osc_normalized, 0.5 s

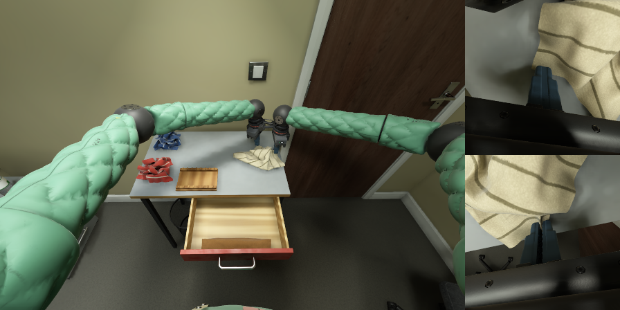R 823 -220 839, 0 -1 -100, 100 0 0, 3. L 885 -133 831, 0 -14 -99, -84 54 -8, 0. Base. Head 0 46. Camera 148 -4 1517, 69 0 -73, 0 -100 0

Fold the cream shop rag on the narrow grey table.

[0.000, 0.000, 0.000, 0.000, 0.000, 0.000, 0.95, 0.023, -0.027, -0.081, 0.001, 0.004, -0.001, 0.99, 0.000, 0.000, 0.000, 0.000, 0.000]
